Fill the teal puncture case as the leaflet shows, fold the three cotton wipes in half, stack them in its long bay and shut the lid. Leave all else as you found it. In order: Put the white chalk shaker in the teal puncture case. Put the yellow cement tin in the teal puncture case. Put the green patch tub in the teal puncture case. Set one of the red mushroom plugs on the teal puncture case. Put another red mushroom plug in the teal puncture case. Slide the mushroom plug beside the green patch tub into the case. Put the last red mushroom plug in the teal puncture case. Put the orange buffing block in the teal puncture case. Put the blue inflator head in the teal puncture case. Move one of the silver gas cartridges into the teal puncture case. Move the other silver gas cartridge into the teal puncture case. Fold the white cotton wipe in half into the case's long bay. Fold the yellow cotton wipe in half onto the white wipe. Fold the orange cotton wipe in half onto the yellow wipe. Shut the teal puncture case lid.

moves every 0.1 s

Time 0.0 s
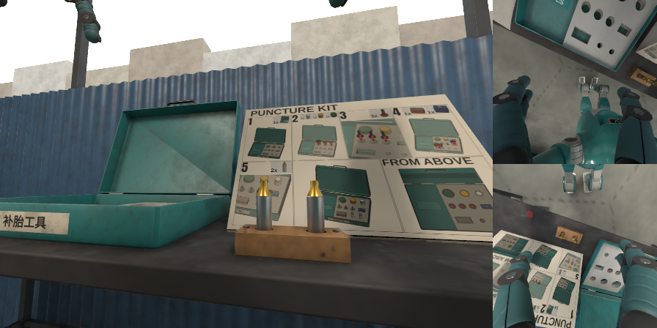C494 R509446299501600499401500484126t500425646i512574647m488574647e577418297 L428446314500600500599500517126t500575645i512426647m488426647e392423259 E491494

hold
R500498500 L500498500
R500494499e496503508 L500493499e501494499
R500488499e494502512 L500487499e501487498
R500483500e494495510 L500482499e501482497
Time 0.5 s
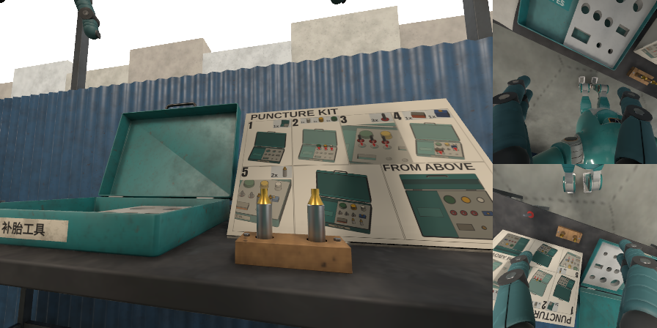C494 R509446299500600499401500484126t500425646i512574647m488574647e575422299 L428445313500600500599500517126t500575645i512426647m488426647e393423258 E491494

R500478499501500500500e495486503 L500479500501500500500e502479498
R500473499e497480498 L500473499e504477498
R500474499e498478495 L500473499e505477499
R500478499e499479496 L501478500e504479499
R500479500e500479496 L501480500e503479498
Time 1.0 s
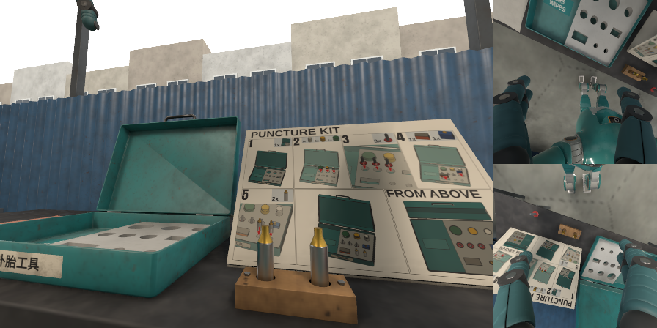C494 R509443297500600500401500484126t500425646i512574647m488574647e574423297 L429443312500600501599500517126t500575645i512426647m488426647e395422256 E491494

R500478500e500479496 L500478499e502478497
R500478499501500500500e500478495 L500477499e502478497
R500478499e501477495 L500477499501500500500e503478497
R500479499e501479495 L500479499e502479497
R500479499e500479495 L500479499e503479497
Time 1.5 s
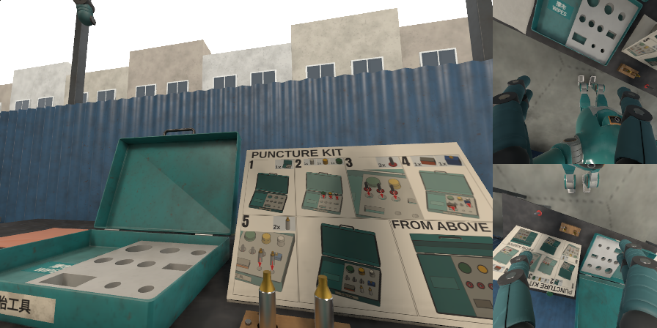C494 R509444295500600501401500484126t500425646i512574647m488574647e574423293 L429443309500600502599500517126t500575645i512426647m488426647e396423253 E491494

R500480499e501480495 L500480500e503480498
R501480499e501480494 L500480499e503480497
R500480500e501480494 L500480499e503480497
R500479499501500500500e500478492 L501479499e505478496
R500479499e500478491 L501479500e506478496
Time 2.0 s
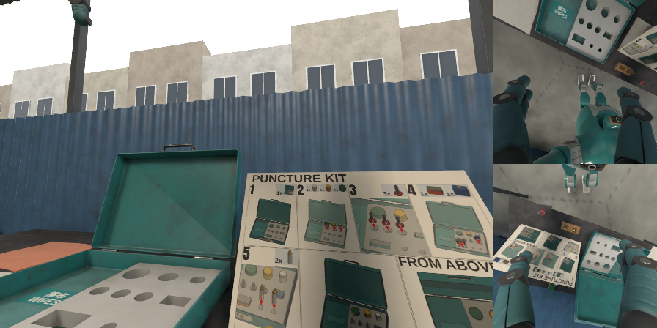C494 R510446293500600502401501484126t500425646i512574647m488574647e575426288 L429445307500600502599500517126t500575645i512426647m488426647e399425249 E491494

R500480500e500479489 L500480501e507479496
R500482502499500500500e500479487 L500483502e509480495
R499488503e499482487 L499489503e509483495
R499495505499500500500e499489489 L499497504499500500500e510489497
R499500505498500500500 L499502505498500500500e508495501
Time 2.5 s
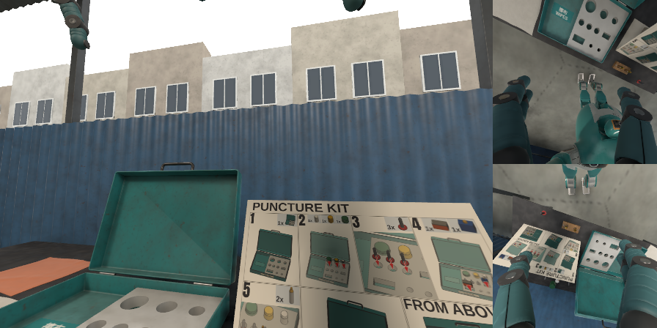C494 R510454293500600500401500484126t500425646i512574647m488574647e574431281 L429454307500600501599500517126t500575645i512426647m488426647e404431246 E491494

R499501503 L500503504
R500505503
hold
hold
E500530
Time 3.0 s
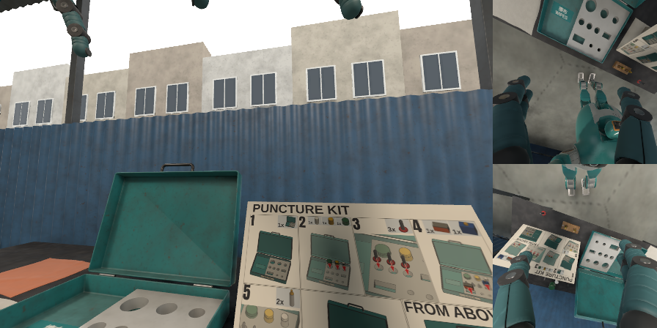C495 R510455294500600499401500484126t500425646i512574647m488574647e574431281 L429455308500600499599500517126t500575645i512426647m488426647e405431247 E491494

hold
R500500501
hold
hold
L500498498
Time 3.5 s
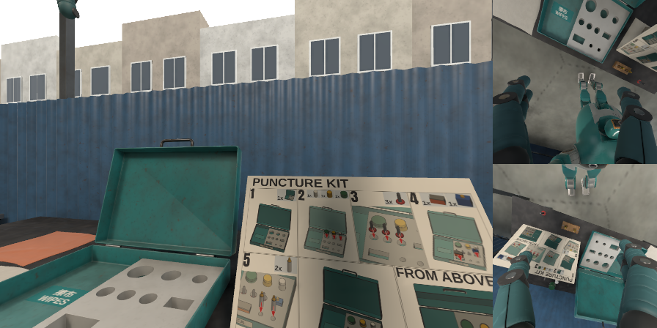C500 R510453293500600499401500484126t500425646i512574647m488574647e574429280 L429453308500600499599500517126t500575645i512426647m488426647e405428246 E491500

E500501
E506514
E518540
E530565
E534576
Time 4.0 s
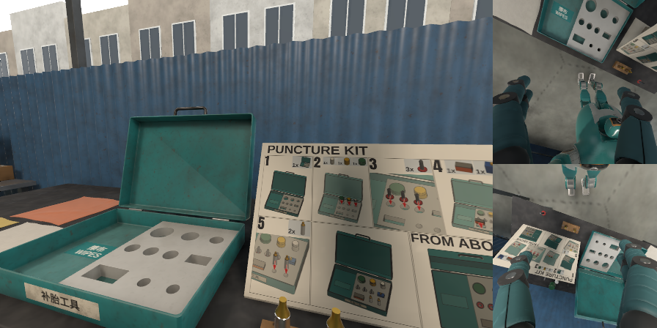C511 R515448292500600499400500492126t500425646i512574647m488574647e578425273 L436448312500600500600500509126t500575645i512426647m488426647e407424253 E496510

E528563
hold
hold
hold
hold
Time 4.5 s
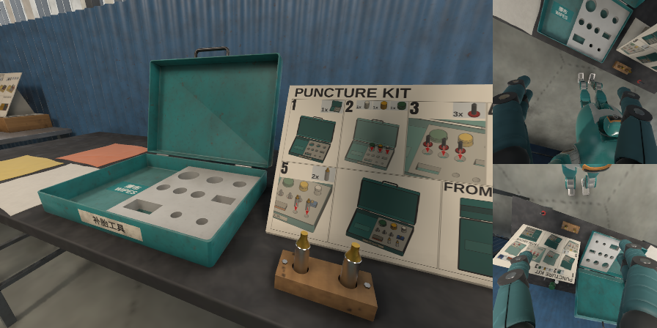C521 R520444290500600499400500499126t500425646i512574647m488574647e582420267 L442444317500600500600500501126t500575645i512426647m488426647e409420260 E500520

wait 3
E492500
E469500
E436500
E403500
E381500
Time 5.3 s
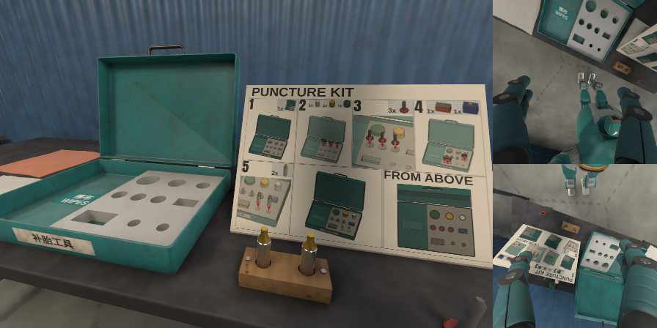C521 R505444293500600499403500478126t500425646i512574647m488574647e571420284 L424444302500600500597500523126t500575645i512426647m488426647e404419239 E487520

E375500
E386500
E414500
E450500
hold
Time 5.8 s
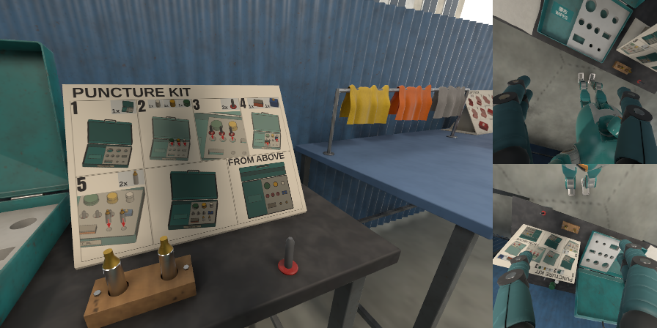C521 R470444285501600499429500430126t500425646i512574647m488574647e530420311 L396444250500600500571500571126t500575645i512426647m488426647e411419186 E456520

hold
hold
hold
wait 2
E503500
E517500
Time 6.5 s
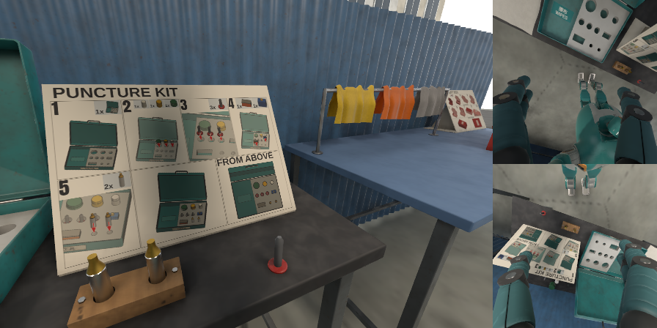C521 R469444284501600499430500429126t500425646i512574647m488574647e528420312 L395444248500600500569500572126t500575645i512426647m488426647e412419184 E455520

E541500
E572500
E602500
E628500
E647500
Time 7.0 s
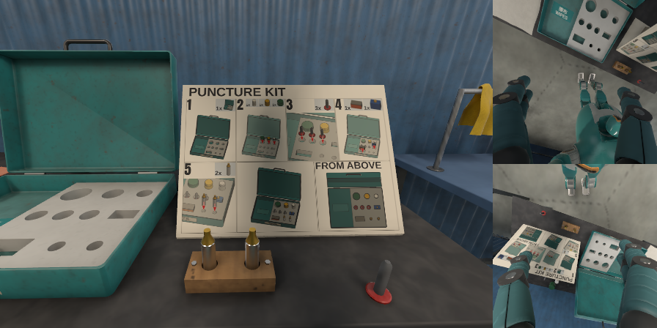C521 R499444293500600499405500468126t500425646i512574647m488574647e565420290 L417444294500600500595500532126t500575645i512426647m488426647e403419229 E482520

E658500
E661500
E656500
E642500
E621500
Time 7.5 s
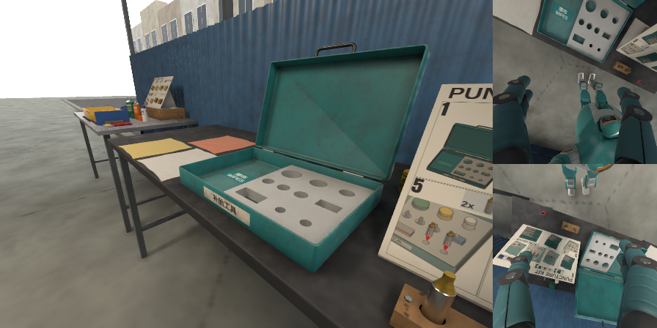C521 R550444273500600499413500549126t500425646i512574647m488574647e592420222 L496444334500600500587500452126t500575645i512426647m488426647e438419302 E530520

E594500
E562500
hold
hold
hold
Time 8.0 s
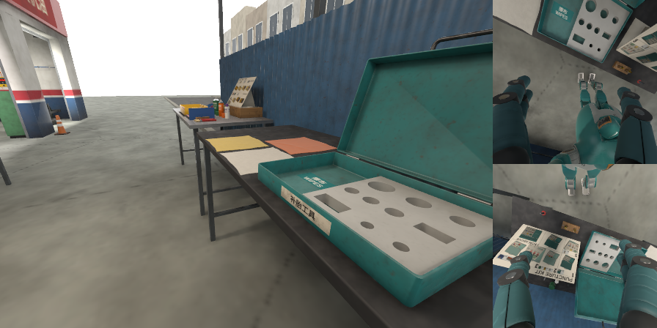C521 R561444258499600499430500571126t500425646i512574647m488574647e587420198 L525444332500600500571500430126t500575645i512426647m488426647e461419316 E546520

hold
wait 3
B502501503
B507504513
B515509526
B523515539
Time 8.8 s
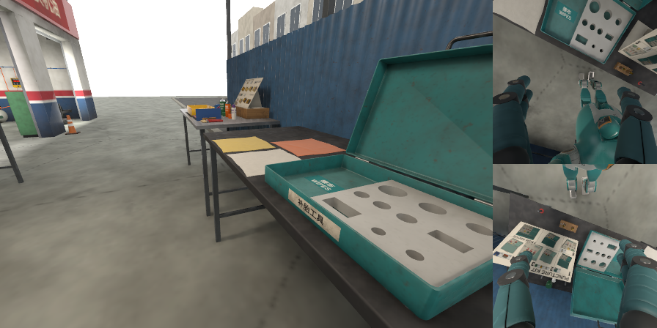C520 R561444258499600500430500571126t500425646i512574647m488574647e587420199 L526443332500600500571500429126t500575645i512426647m488426647e462420317 E546520

B530520551
B535523560
B538525568
B540527573
B541528575
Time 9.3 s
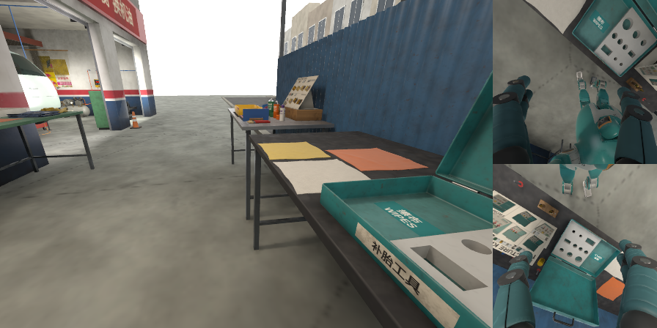C521 R561444258499600499430500571126t500425646i512574647m488574647e587420198 L526444332500600500571500429126t500575645i512426647m488426647e461419316 E546520

B541528573
B539527569
B536524563
B530520554
B524516544
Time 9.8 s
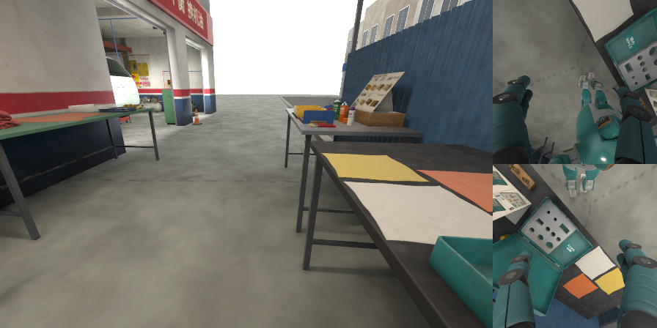C521 R561444258499600499430500571126t500425646i512574647m488574647e587420197 L526444332500600500571500429126t500575645i512426647m488426647e461419316 E546520

B518512532
B511506518
hold
hold
hold
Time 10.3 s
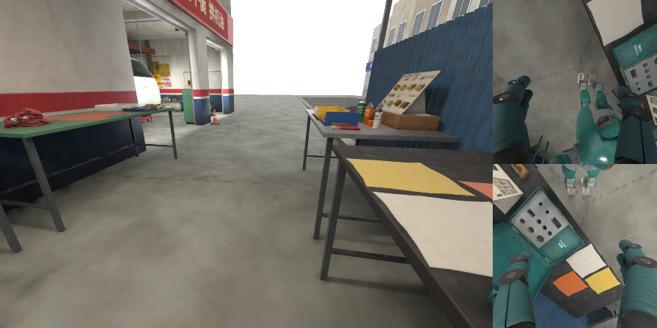C521 R561444258499600499430500571126t500425646i512574647m488574647e587420198 L526444332500600500571500429126t500575645i512426647m488426647e461419316 E546520

hold
hold
hold
hold
hold
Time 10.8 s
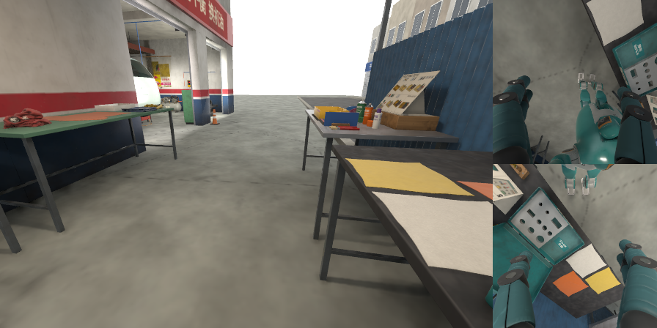C521 R561444258499600499430500571126t500425646i512574647m488574647e587420198 L526444332500600500571500429126t500575645i512426647m488426647e462419316 E546520

hold
hold
E496500
E479503
E452507
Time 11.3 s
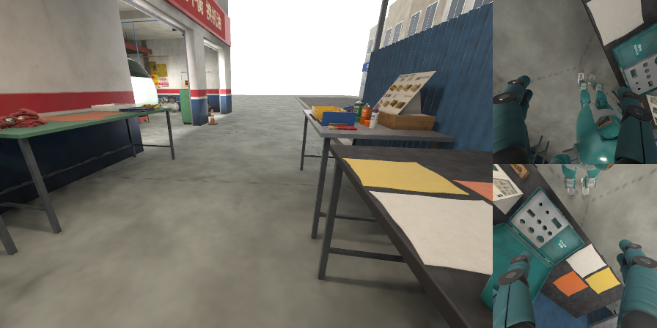C521 R560444259499600499428500569126t500425646i512574647m488574647e588420200 L523444333500600500572500431126t500575645i512426647m488426647e459419315 E544520

E419512
E389516
E365520
E351522
E347523
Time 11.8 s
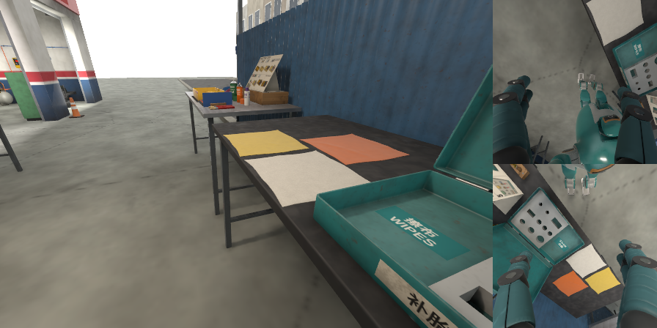C526 R532442286500600499402500518126t500425646i512574647m488574647e588418252 L460442327500600500599500483126t500575645i512426647m488426647e417417277 E511525

E353522
E369519
E394515
E426511
hold
